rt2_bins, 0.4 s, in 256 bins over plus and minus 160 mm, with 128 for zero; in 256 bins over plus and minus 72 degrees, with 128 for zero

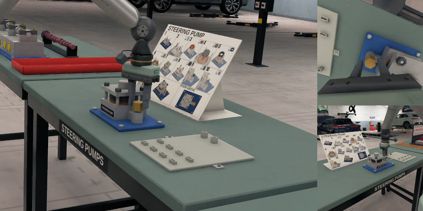R 561 -59 67, 0 0 -100, -41 91 0, 43. Base. Camera -182 -1392 460, 50 83 -25, 86 -50 7

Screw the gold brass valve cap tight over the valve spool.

0 127 127 127 128 128 210 156 128 128 128
